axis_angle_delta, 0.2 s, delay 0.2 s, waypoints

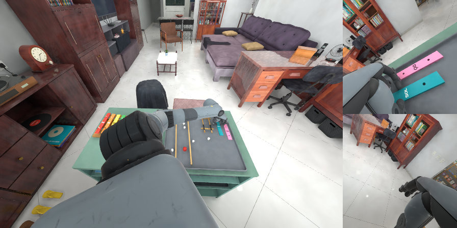R 335 -503 470, 0 0 -100, 100 0 0, 96, tips 17 -13 122, 29 106 123, 6 107 125, -18 107 121. L 652 381 8, 0 -1 -100, -94 33 0, 10, tips 16 -27 108, 25 -63 110, 6 -45 64, -14 -43 57. Base. Head 62 46. Camera 87 71 682, 33 61 -72, 88 -47 0

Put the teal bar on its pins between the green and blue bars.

right position: 0.1 0.1 0.1; thumb: 0.0 0.0 0.0
left position: 0.0 0.0 -0.3; rotation: 0.03 0.99 0.10 0.2; gripper: 1.5; thumb: 0.0 0.4 0.0; index: 0.0 -0.4 0.0; middle: 0.0 0.0 0.0; ring: 0.0 0.0 0.0
base: 0.0 0.0 0.0
